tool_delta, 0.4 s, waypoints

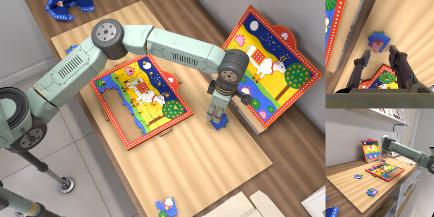R 183 864 457, -1 100 -1, -44 -1 -90, 50. Base. Camera 1764, 0 88 47, 100 0 0

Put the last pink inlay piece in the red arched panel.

R516496500501501500500 B500500500
